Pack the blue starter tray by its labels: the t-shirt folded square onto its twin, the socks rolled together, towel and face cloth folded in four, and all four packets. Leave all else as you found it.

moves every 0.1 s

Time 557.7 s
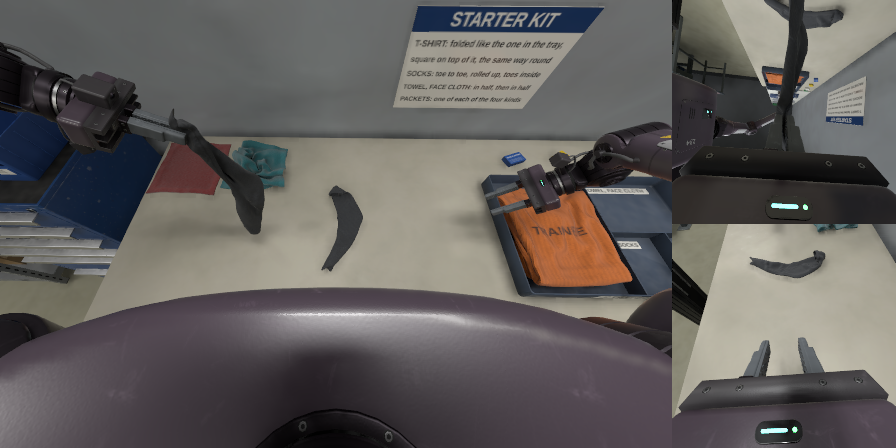C563 R603634335428570499498500600040e620542273 L433569328590544501498502600005e366549249 E500563

hold
hold
hold
hold
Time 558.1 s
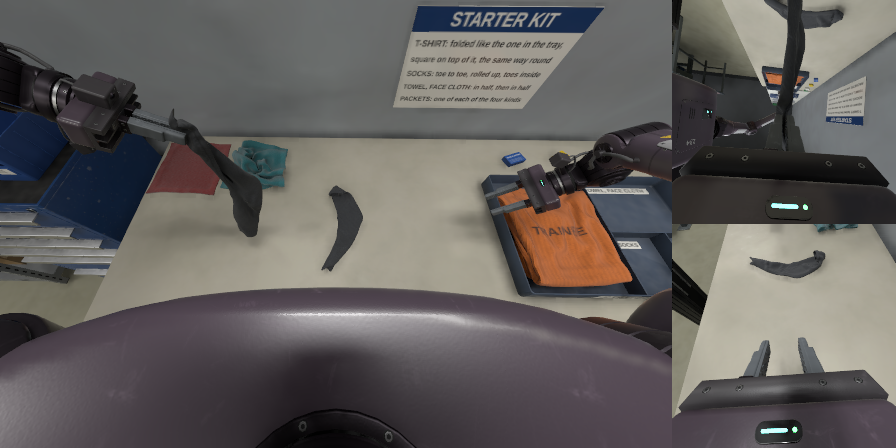C563 R603634335428570499498500600040e620542273 L433569328590544501498502600005e366549249 E500563

hold
hold
hold
hold
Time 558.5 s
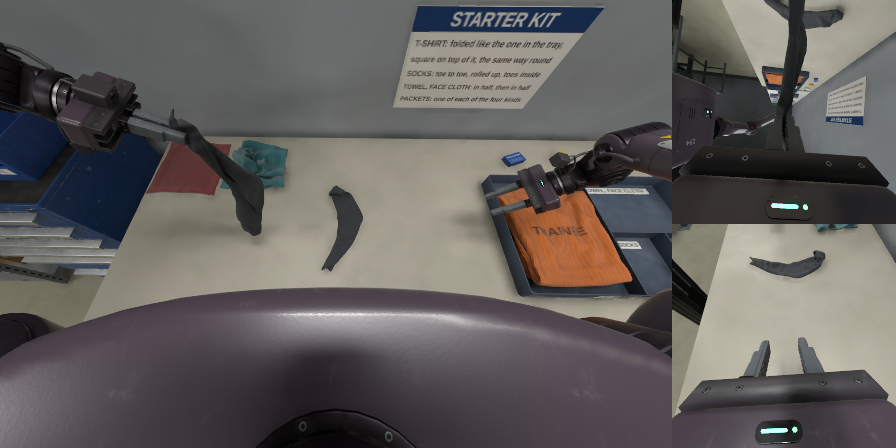C563 R603634335428570499498500600040e620542273 L433569328590544501498502600005e366549249 E500563

hold
hold
hold
hold
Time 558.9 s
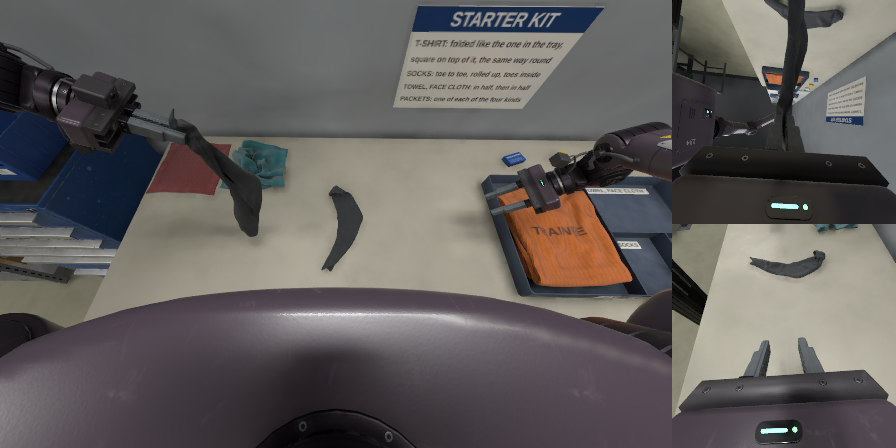C563 R603634335428570499498500600040e620542273 L433569328590544501498502600005e366549249 E500563

hold
hold
hold
hold
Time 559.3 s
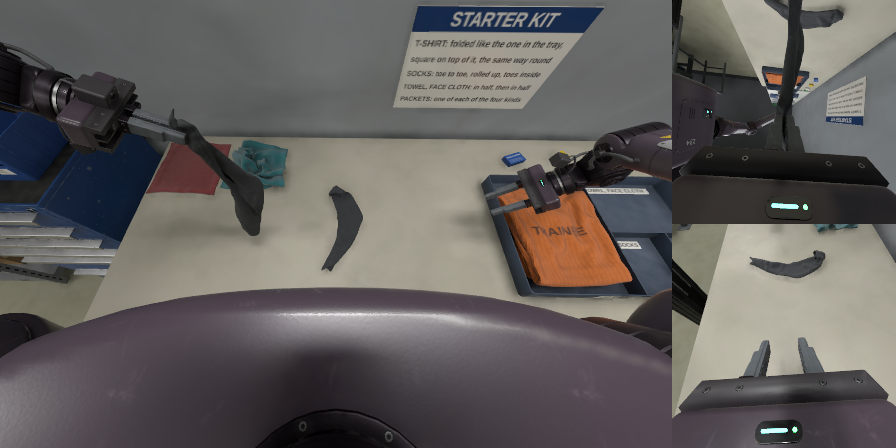C563 R603634335428570499498500600040e620542273 L433569328590544501498502600005e366549249 E500563

hold
hold
hold
hold
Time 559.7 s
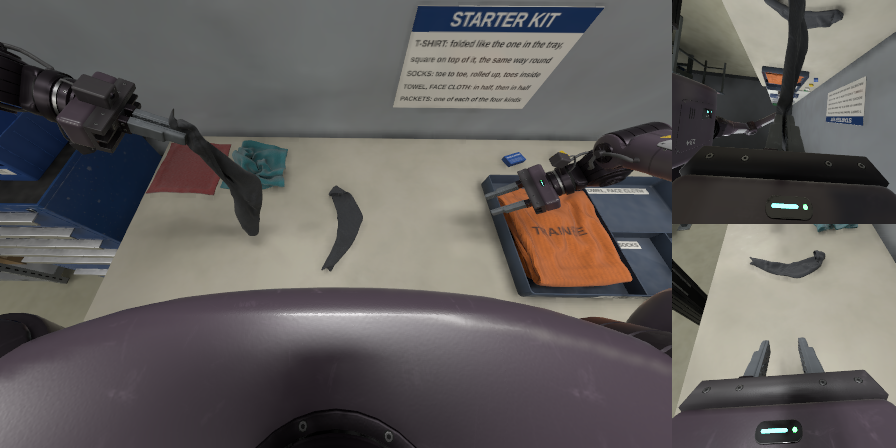C563 R603634335428570499498500600040e620542273 L433569328590544501498502600005e366549249 E500563

hold
hold
hold
hold
hold
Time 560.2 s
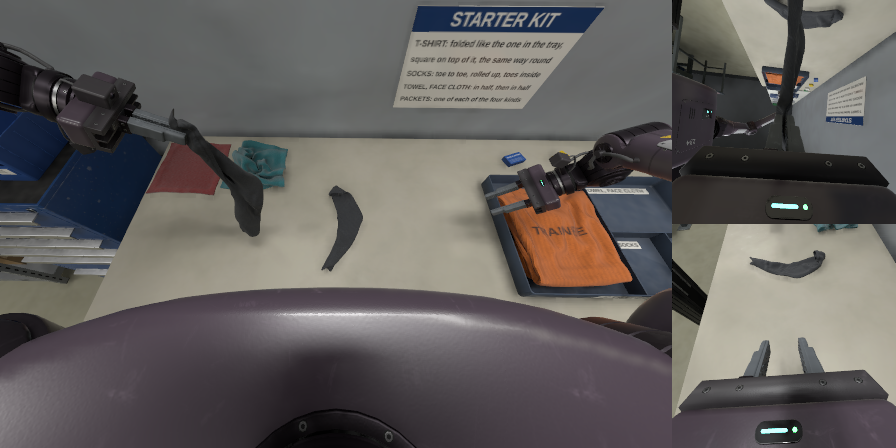C563 R603634335428570499498500600040e620542273 L433569328590544501498502600005e366549249 E500563

R491501495500500501500
R481503492500500502500
R470506488500500504500
R462508484500500505500e508514483
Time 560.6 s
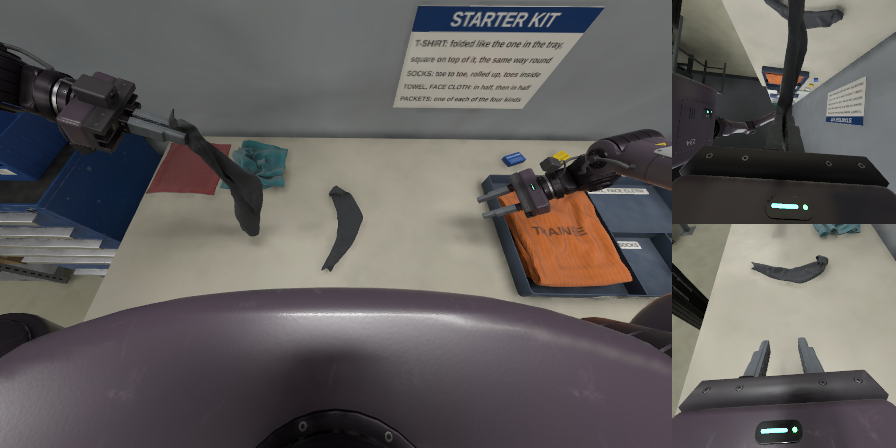C563 R597636333427568499498500600040e622544269 L433569328590544501498502600005e366549249 E500563

R459508483500500505500e506516482
R460508484500500505500
R460508484501501505500
R459509484501501506500
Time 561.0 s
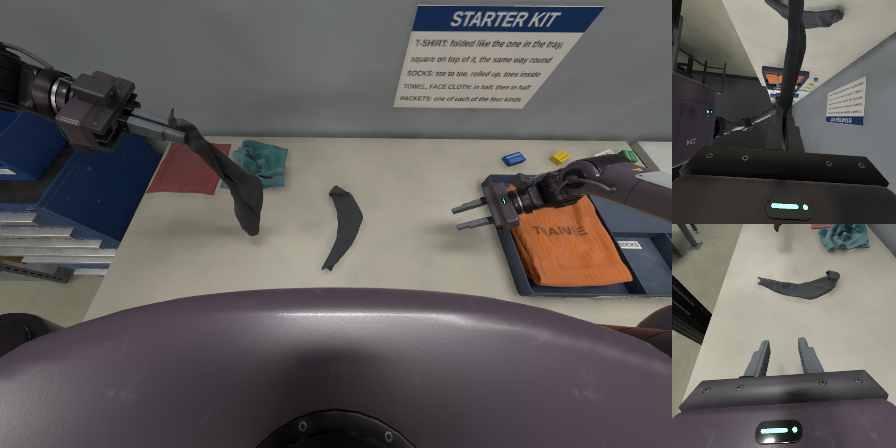C563 R577640325421562499499500600040e625549261 L433569328590544501498502600005e366549250 E500563

R459508483500500506500
R459508483500500505500
R460509484500500505500
R460509484500500506500
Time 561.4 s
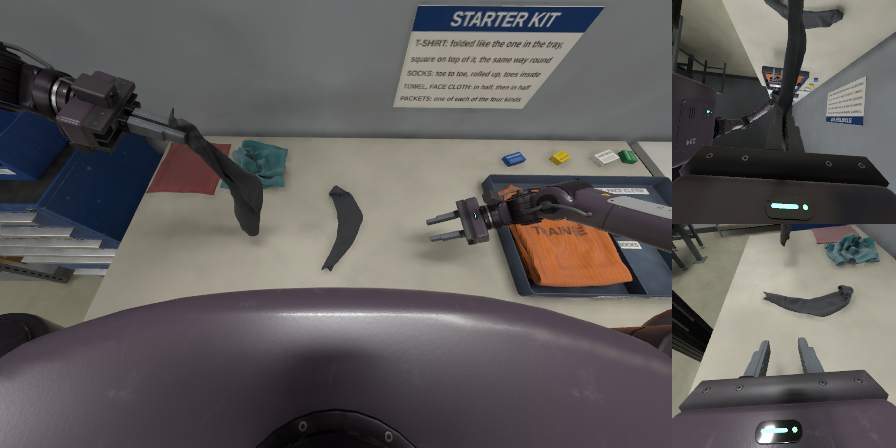C563 R559644318417555499498500600040e625552259 L433569328590544501498502600005e366549250 E500563

R459509484500500506500
R459509483500500505500
R460509483501500505500
R461508484501501505500
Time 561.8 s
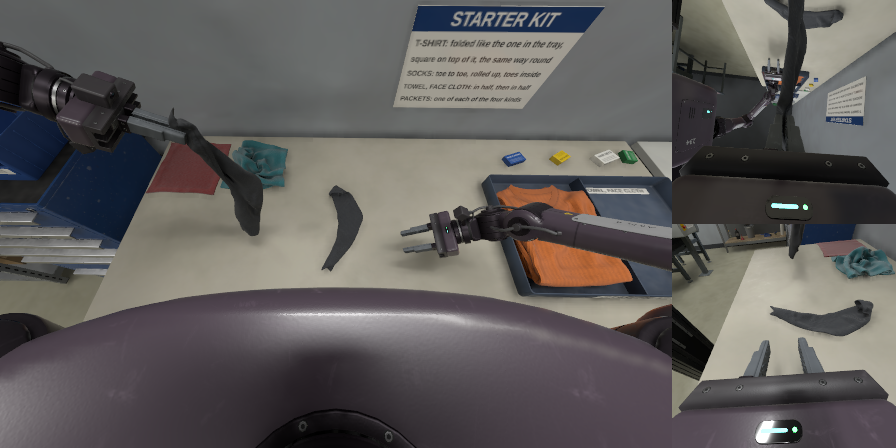C563 R541649312412548498498500600040e624556263 L433569328590544501498502600005e366549250 E500563

R468507487500501504500
R478505491500500503500
R489502494
hold
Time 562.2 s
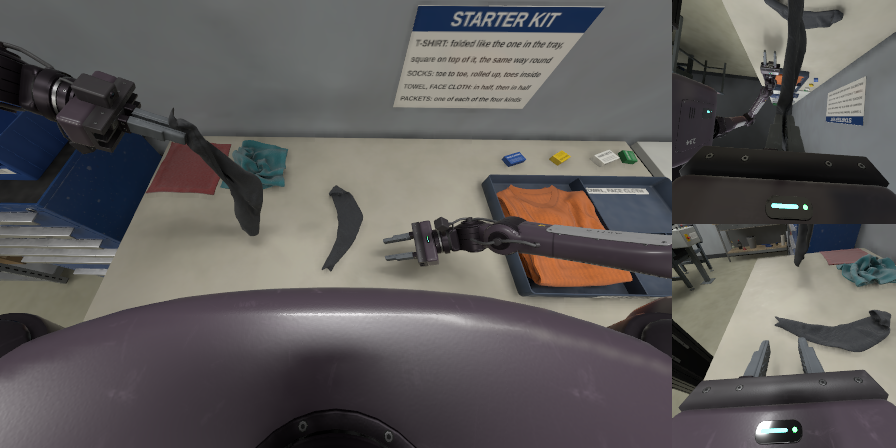C563 R531651308410544499499500600040e623559266 L433569328590544501498502600005e366549250 E500563

hold
hold
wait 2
R501500500
hold
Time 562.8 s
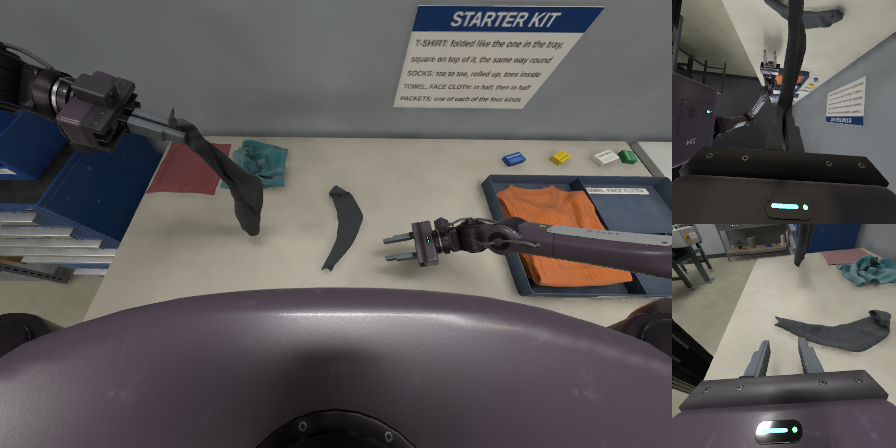C563 R531651308410544499499500600040e623559266 L433569328590544501498502600005e366549250 E500563

R501499499
R501499499
hold
hold
L505498504
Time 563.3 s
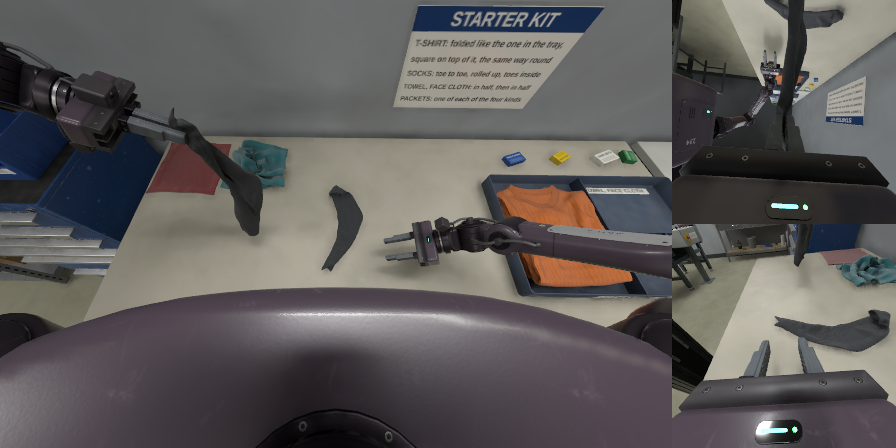C563 R531651308410544499499500600040e623559266 L433569328590544501498502600005e366549250 E500563

L510497511
L515496518
L518495523
L520495525e509503532
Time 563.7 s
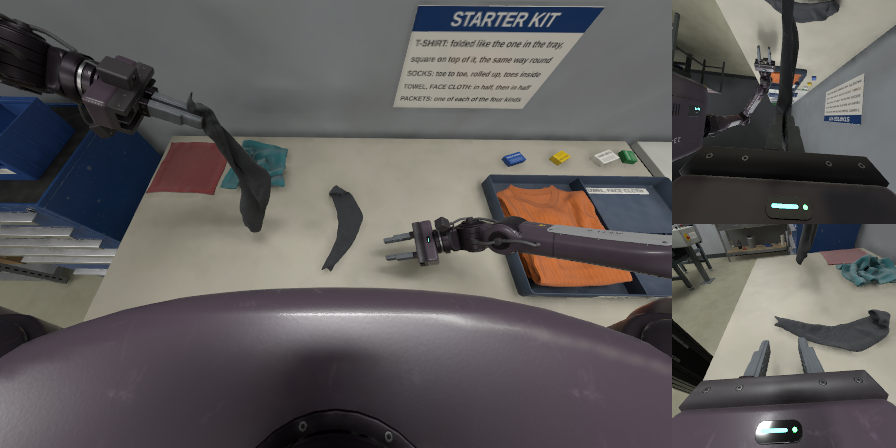C563 R531651308410544499499500600040e623559266 L438568336590544501498502600005e368551259 E500563

L520495524e510497528
L520495524e509495529
L520496524e513496528
L520497524
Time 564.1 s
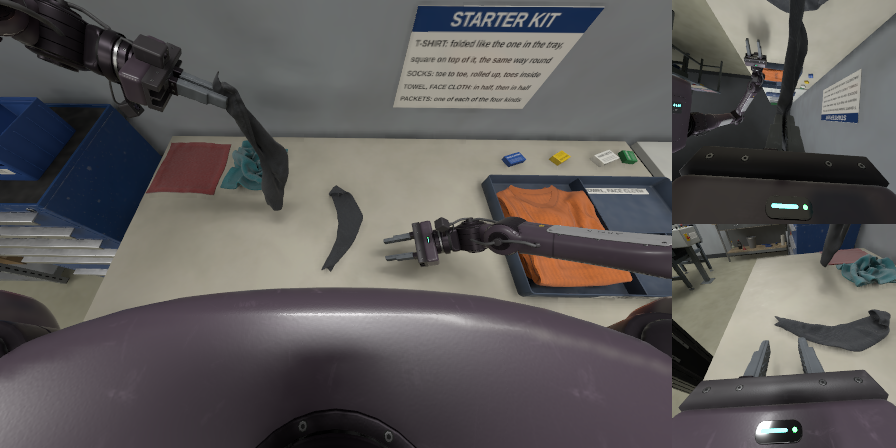C563 R531651308410544499499500600040e623559266 L448566349590544501498502600005e372550271 E500563

L520497524
L520498524
L520498524e517493526
L520499523e517490523
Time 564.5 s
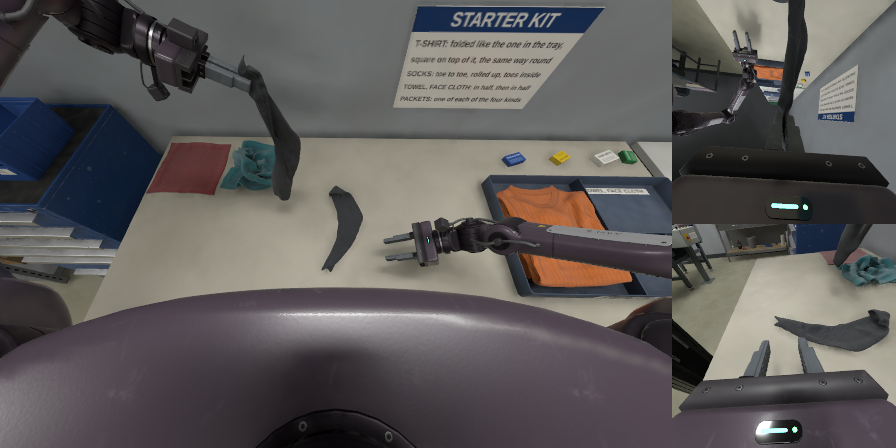C563 R531651307410544499499500600040e623559266 L456566358590544500498502600005e379548283 E500563

L520498523
L520499523
L521500524
L521501524
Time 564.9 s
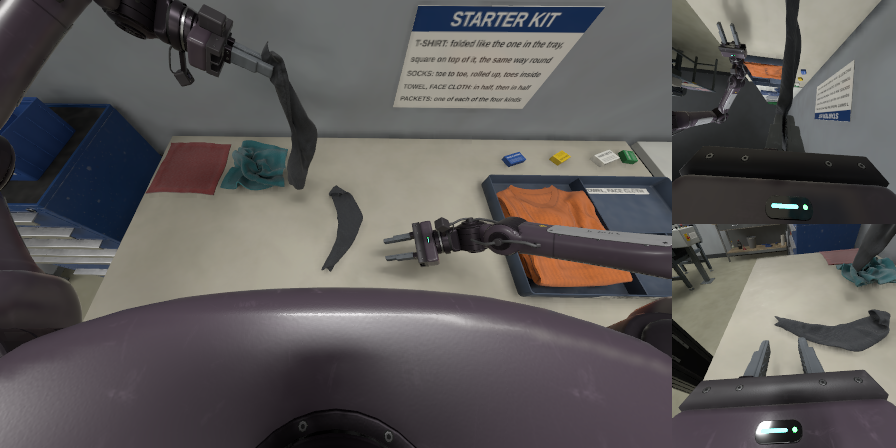C563 R531651307410544499499500600040e623559266 L464565370590544501498502600005e388545293 E500563

L520501523
L520501523
L521501523
L521502522
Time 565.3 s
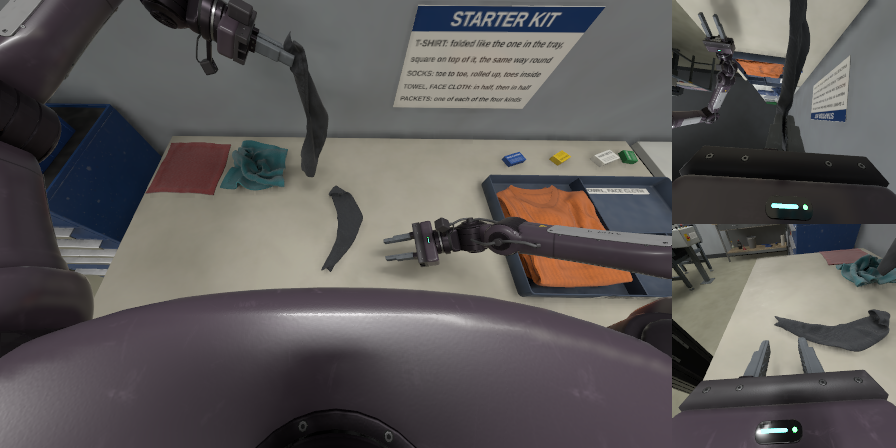C563 R531651307410544499499500600040e623559265 L475566382590544500499502600005e400541302 E500563

L521503522
L521504523
L521504523
L520504522
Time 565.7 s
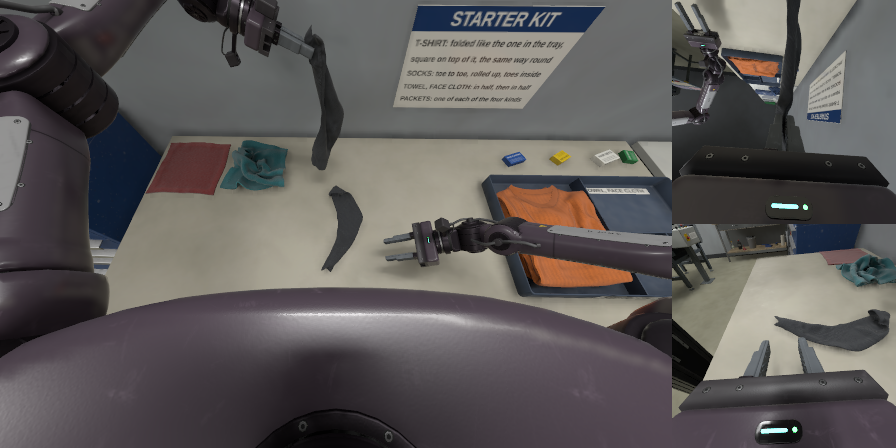C563 R531651307410544499499500600040e622559265 L484568393590544500499502600005e418537310 E500563

L520504521
L516504516
L511503510
L504501504
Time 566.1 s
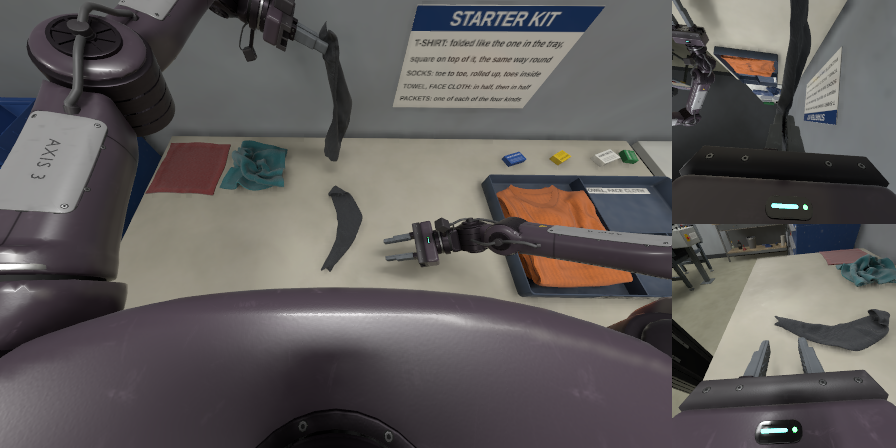C563 R531651307410544499499500600040e622559265 L490570400590544500499502600005e434538313 E500563

L499500499
hold
hold
hold
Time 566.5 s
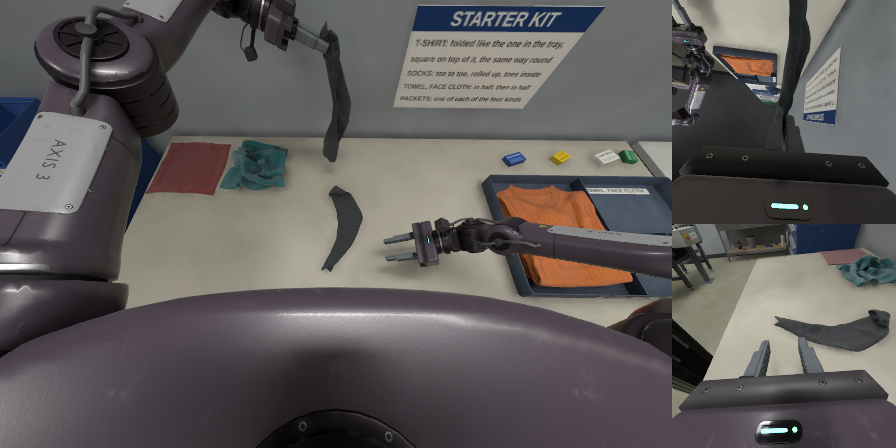C563 R531651307410544499499500600040e622559265 L490570401590544501498502600005e435538314 E500563

hold
hold
L498499495
hold
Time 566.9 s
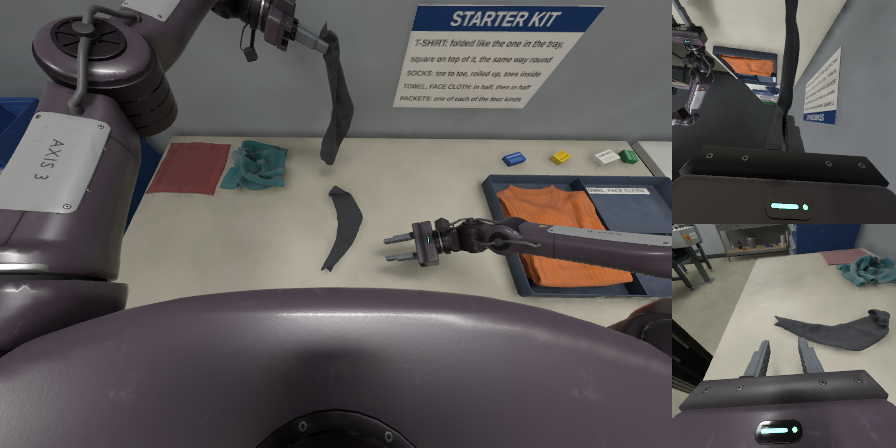C563 R531651307410544499499500600040e622559265 L490570400590544501498502600005e435538313 E500563

L498499495
hold
hold
hold
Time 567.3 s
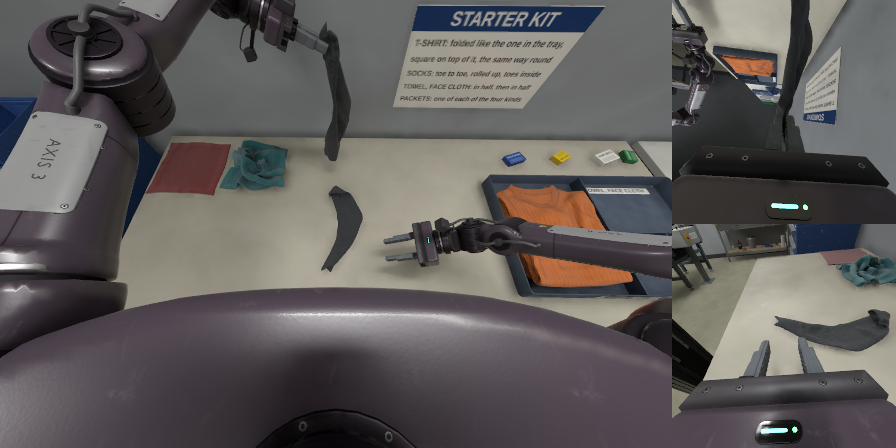C563 R531651307410544499499500600040e622559265 L490570400590544501498502600005e434538313 E500563

hold
hold
hold
hold
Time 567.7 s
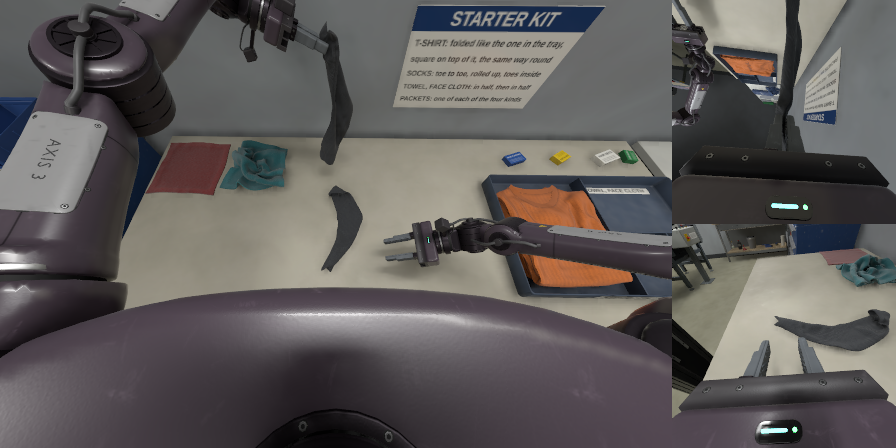C563 R531651307410544499499500600040e622559265 L490570400590544501498502600005e434538313 E500563

hold
hold
hold
hold
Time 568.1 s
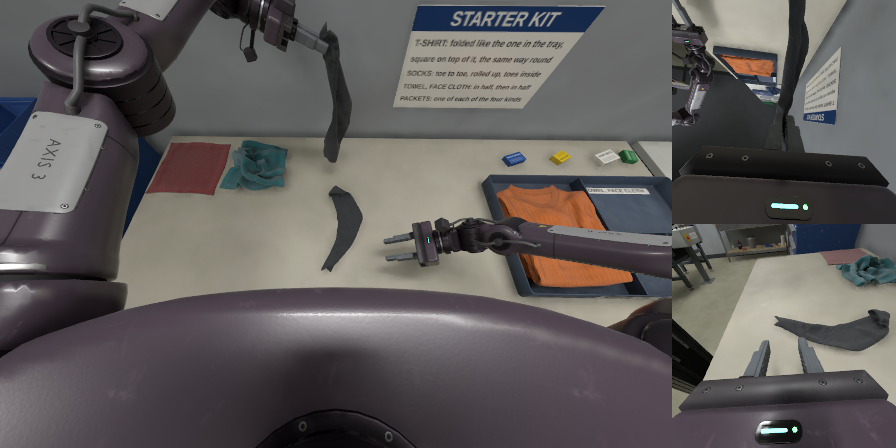C563 R531651307410544499499500600040e622559265 L490570400590544501498502600005e434538313 E500563

hold
hold
hold
hold
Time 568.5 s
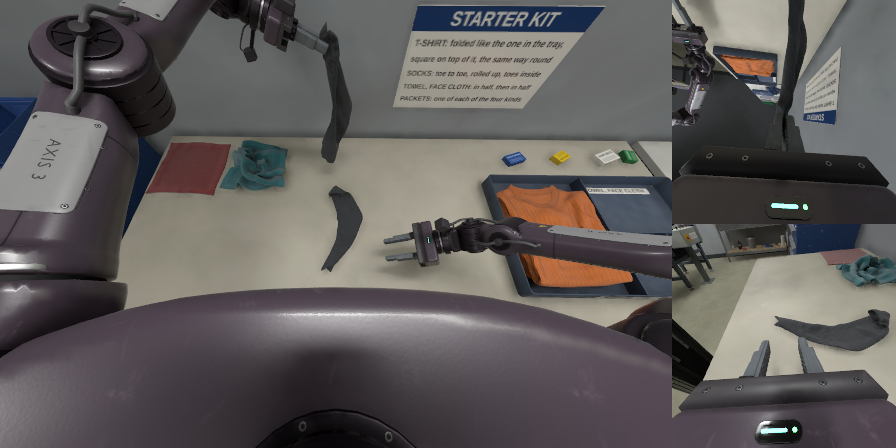C563 R531651307410544499499500600040e622559265 L490570400590544501498502600005e434538313 E500563

hold
hold
hold
hold
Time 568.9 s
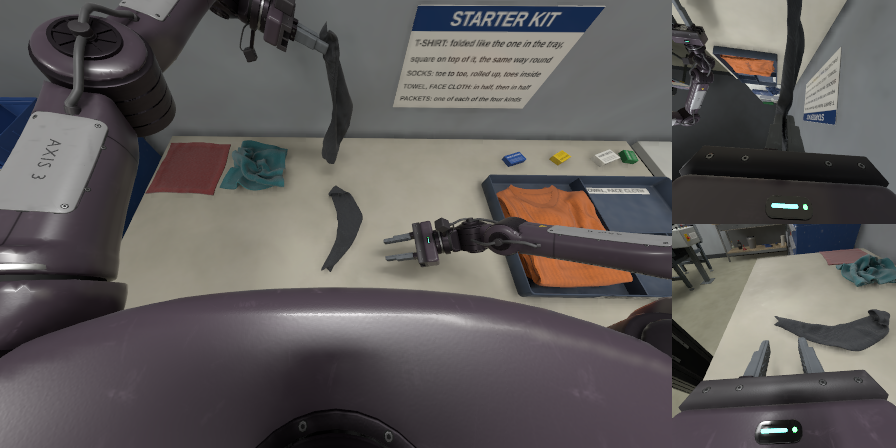C563 R531651307410544499499500600040e622559265 L490570400590544501498502600005e434538313 E500563

hold
hold
hold
hold
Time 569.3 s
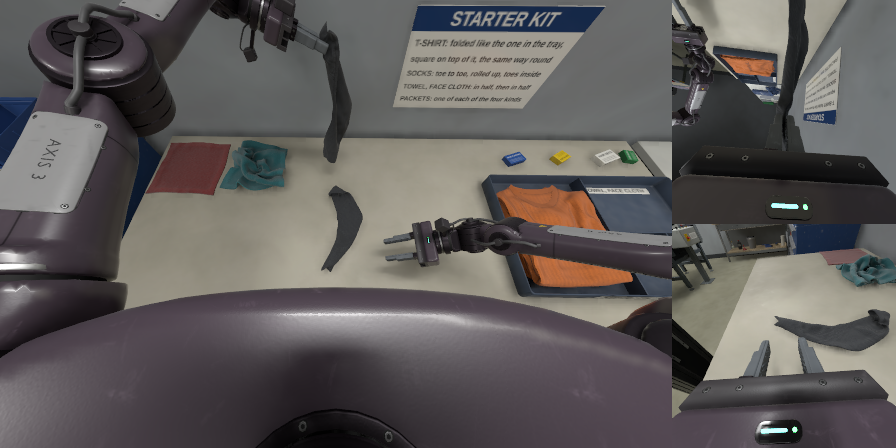C563 R531651307410544499499500600040e622559265 L490570400590544501498502600005e434538313 E500563

hold
hold
hold
hold
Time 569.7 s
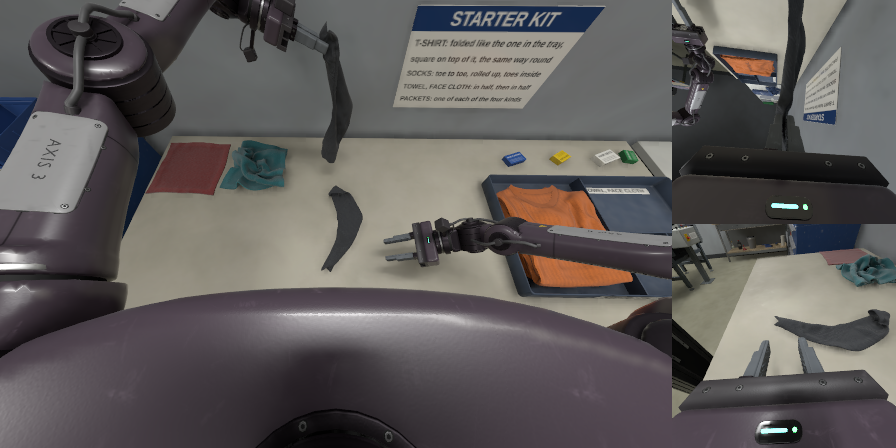C563 R531651307410544499499500600040e622559265 L490570400590544501498502600005e434538313 E500563

hold
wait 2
L501505496
L503512494
L506519492
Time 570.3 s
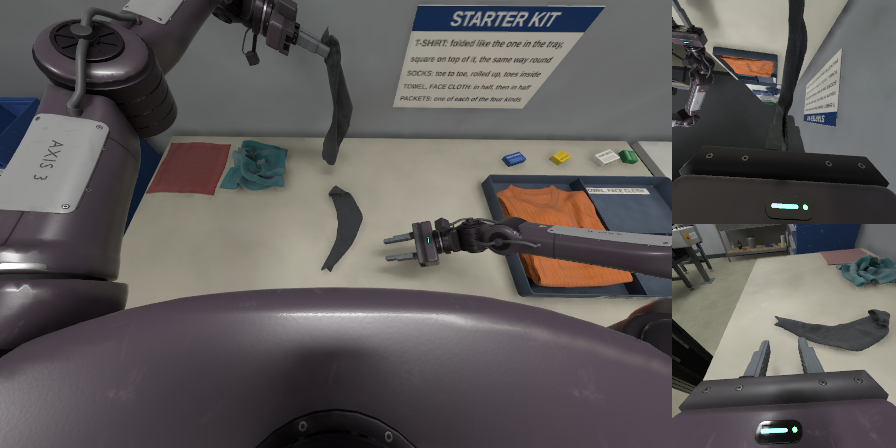C563 R531651307410544499499500600040e622559265 L491573400590544501498502600005e434539314 E500563

L507523490
L507524488
L506523487
L504522485
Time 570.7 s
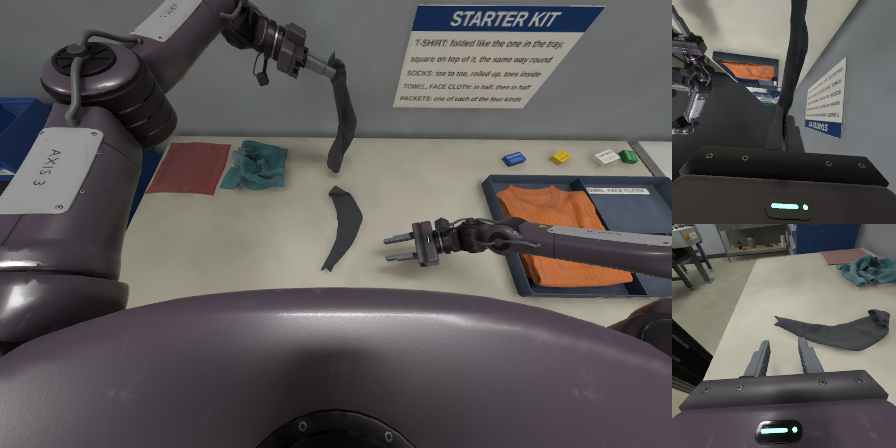C563 R531651307410544499499500600040e622559265 L495583396590544501498502600005e430544313 E500563

L503521483
L502520481500500501500
L502519479
L502517477500500501500
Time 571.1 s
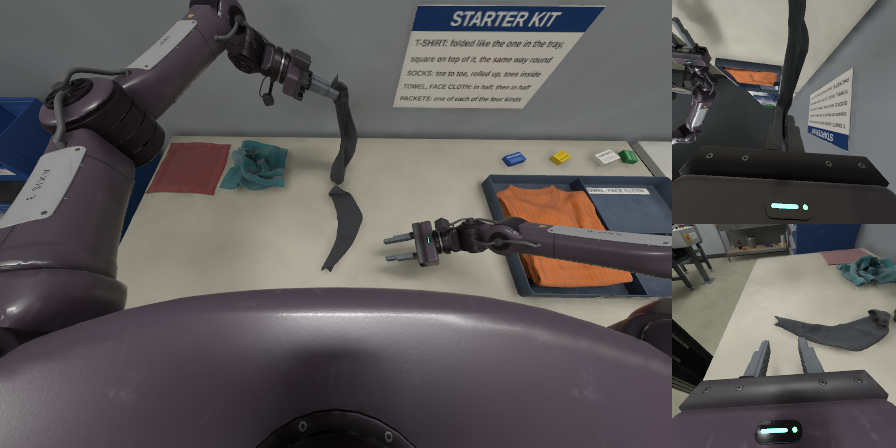C563 R531651307410544499499500600040e622559265 L497592389589545501498501600005e420553311 E500563

L502516475500500501500
L501516474500500501500
L501516474501500501500
L501517475
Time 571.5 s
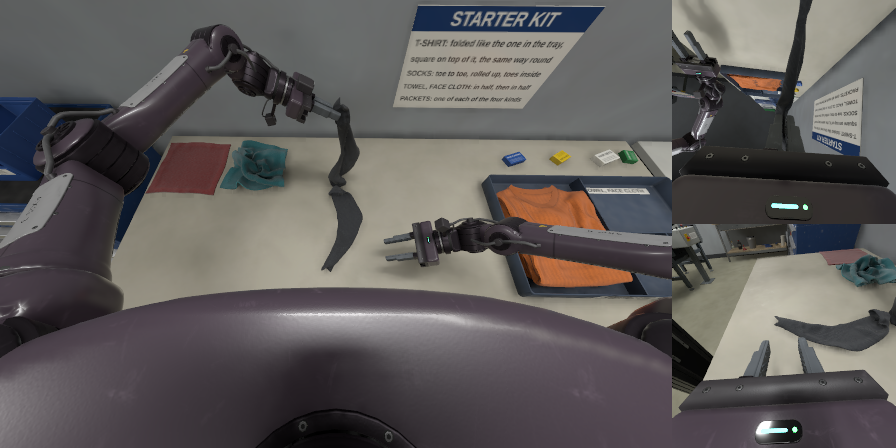C563 R531651307410544499499500600040e622559265 L498599381588547502498501600005e409563306 E500563

L500517475500501501500
L500517477
L500517478500500501500
L499518477500500502500
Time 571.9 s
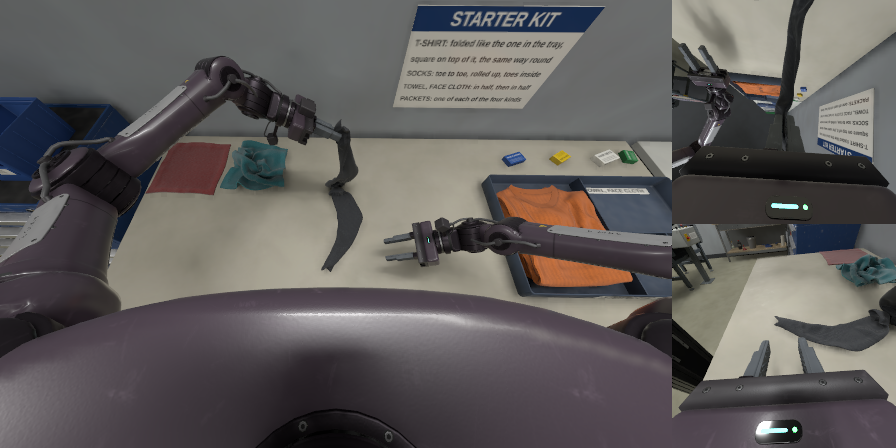C563 R531651307410544499499500600040e622559265 L498608370588548502498501600005e402571300 E500563

L499518477500500502500
L499518478500500502500
L499518478500500502500
L500517478500501502500
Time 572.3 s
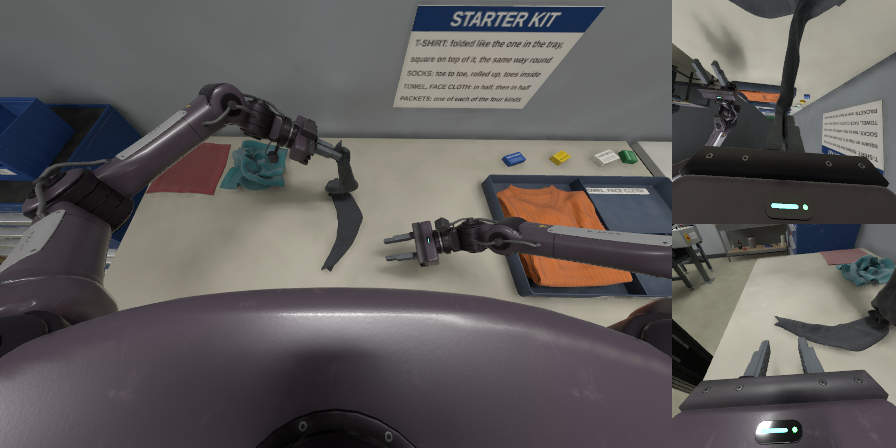C563 R531651307410544499499500600040e622559265 L498616360586551502498501600005e398575295 E500563

L499518478500501502500
L500518478500500502500
L499518478500500502500
L499518479500500502500
